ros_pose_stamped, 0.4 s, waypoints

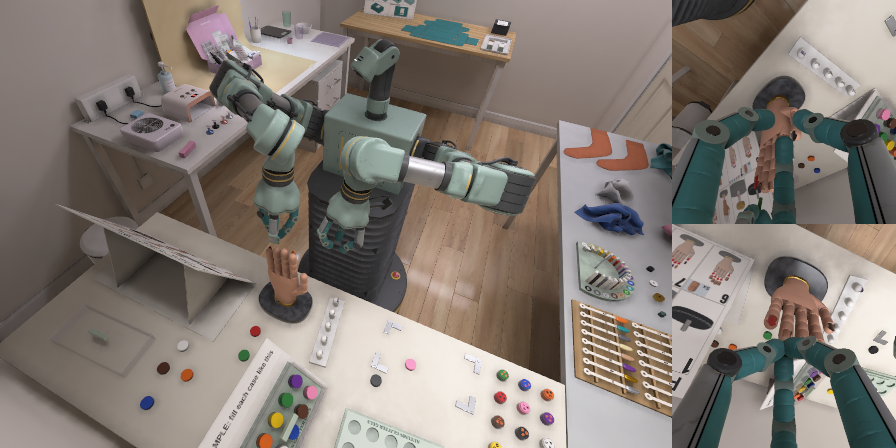R 526 -44 278, 12 -4 -99, 14 99 -2, 0, tips 0 -7 146, 7 3 147, -8 5 147. L 461 79 247, 9 -14 -99, 28 95 -11, 20, tips 0 18 147, 15 -9 147, -16 -9 147. Base. Camera 926 252 844, -63 -25 -73, -42 91 6
right_pose: {position: {x: 0.5261, y: -0.0439, z: 0.2776}, orientation: {x: 0.070, y: 0.996, z: -0.013, w: 0.061}}
right_gripper: {position: 0.0004}
right_thumb: {thumb_x: 0.0000, thumb_y: -0.0071, thumb_z: 0.1464}
right_index: {index_x: 0.0074, index_y: 0.0033, index_z: 0.1470}
right_middle: {middle_x: -0.0082, middle_y: 0.0046, middle_z: 0.1467}
left_pose: {position: {x: 0.4612, y: 0.0786, z: 0.2473}, orientation: {x: 0.137, y: 0.987, z: -0.062, w: 0.055}}
left_gripper: {position: 0.0196}
left_thumb: {thumb_x: 0.0000, thumb_y: 0.0176, thumb_z: 0.1469}
left_index: {index_x: 0.0154, index_y: -0.0089, index_z: 0.1467}
left_middle: {middle_x: -0.0156, middle_y: -0.0089, middle_z: 0.1465}
base: {forward: 0.0000, left: 0.0000, turn_left: 0.000}

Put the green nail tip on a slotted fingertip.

right_pose: {position: {x: 0.5263, y: -0.0440, z: 0.2732}, orientation: {x: 0.071, y: 0.995, z: -0.014, w: 0.061}}
right_gripper: {position: 0.0000}
right_thumb: {thumb_x: 0.0000, thumb_y: -0.0056, thumb_z: 0.1457}
right_index: {index_x: 0.0055, index_y: 0.0029, index_z: 0.1466}
right_middle: {middle_x: -0.0065, middle_y: 0.0039, middle_z: 0.1459}
left_pose: {position: {x: 0.4663, y: 0.0719, z: 0.2414}, orientation: {x: 0.068, y: 0.994, z: -0.065, w: 0.057}}
left_thumb: {thumb_x: 0.0000, thumb_y: 0.0177, thumb_z: 0.1469}
left_index: {index_x: 0.0155, index_y: -0.0091, index_z: 0.1467}
left_middle: {middle_x: -0.0152, middle_y: -0.0093, middle_z: 0.1465}
base: {forward: -0.0002, left: 0.0001, turn_left: 0.000}
